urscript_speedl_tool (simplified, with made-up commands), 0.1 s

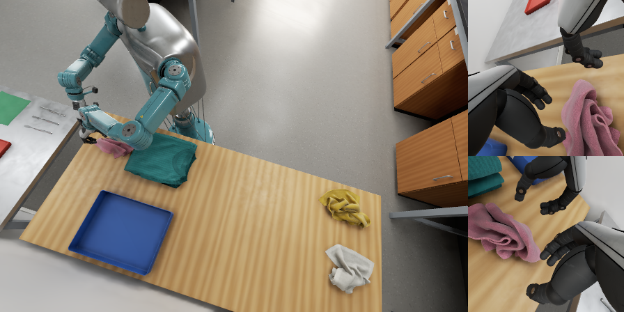R -712 936 560, 2 99 12, -18 12 -98, 43, tips 15 18 124, 21 76 125, 4 75 125. L -652 936 447, 11 99 6, 90 -13 42, 43, tips 15 -18 124, 21 -76 125, 4 -76 125. Base. Camera 1887, 7 93 36, 100 -7 0

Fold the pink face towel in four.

right: speedl(in_tool([0.096, 0.010, 0.013, -0.11, 0.01, 0.09]), a=5)
right: rq_move(141)
right: set_thumb([0.000, 0.000, 0.000])
right: set_index([0.000, 0.000, 0.000])
right: set_middle([0.000, 0.000, 0.000])
left: speedl(in_tool([-0.032, -0.017, 0.012, 0.10, -0.10, 0.56]), a=5)
left: rq_move(141)
left: set_thumb([0.000, 0.000, 0.000])
left: set_index([0.000, 0.000, 0.000])
left: set_middle([0.000, 0.000, 0.000])
set_base([0.000, 0.000, 0.00])
